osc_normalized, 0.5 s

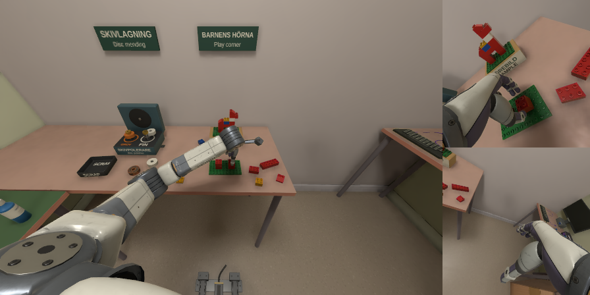R 400 -380 324, 0 0 -100, 100 0 0, 96, tips 15 -12 123, 21 106 124, 4 106 125, -13 107 122, -28 104 102. L 627 193 63, 0 0 -100, -91 -41 0, 44, tips 15 -17 124, 24 -76 125, 6 -76 125, -10 -41 63, -22 -40 56. Base. Head 23 39. Camera 128 34 555, 71 31 -63, 40 -92 0

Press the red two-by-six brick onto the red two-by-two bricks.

[0.000, 0.000, 0.000, 0.000, 0.000, 0.000, -1.00, 0.000, 0.000, 0.000, 0.000, 0.000, 0.000, 0.000, 0.000, 0.000, 0.000, 0.000, 0.000, 0.000, 0.000, 0.000, 0.237, -0.450, 0.059, -0.005, -0.002, 0.236, 0.07, 0.000, 0.000, 0.000, 0.000, 0.000, 0.000, 0.000, 0.000, 0.000, 0.001, 0.010, 0.011, 0.004, 0.000, 0.010, 0.000, 0.000, 0.000, 0.000, 0.000]
